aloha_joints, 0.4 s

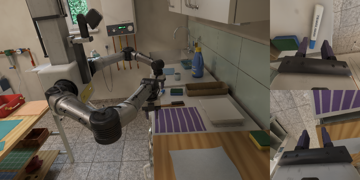R joints 89 44 -88 111 90 -92 -22, 485 -186 977, -1 0 -100, 100 -2 -1, 38. L joints 94 47 -102 97 91 -81 -65, 548 266 933, 0 0 -100, -91 42 0, 43. Torso joints 289. Base. Camera 506 -961 1499, -11 90 -42, 99 6 -12
[1.633, 0.829, -1.775, 1.701, 1.590, -1.409, -1.136, 0.45, 1.548, 0.772, -1.533, 1.941, 1.569, -1.598, -0.386, 0.41, 0.289, 0.000, 0.000, 0.000]

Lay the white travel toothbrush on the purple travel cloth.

[1.572, 0.817, -1.786, 1.676, 1.546, -1.358, -1.140, 0.45, 1.548, 0.771, -1.532, 1.941, 1.570, -1.598, -0.384, 0.41, 0.289, 0.000, 0.000, 0.000]
